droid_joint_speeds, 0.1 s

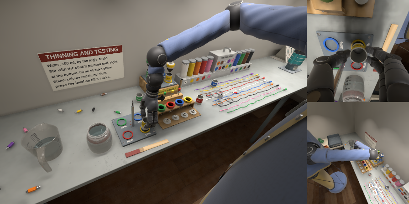R joints 87 31 -111 115 -63 -12 -1, 626 -55 80, 3 13 -99, -99 14 -1, 37, tips 0 -30 176, 15 30 178, -15 29 178. Torso joints 835. Base. Camera 154 286 695, 60 -49 -63, -58 -81 7

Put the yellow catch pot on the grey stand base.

[-0.06, 0.03, 0.00, 0.00, 0.07, -0.03, -0.02, 0.85, 0.000, 0.000, 0.000, 0.000, 0.000, 0.000, 0.000, 0.000, 0.000, 0.000, 0.000, 0.000, 0.00]
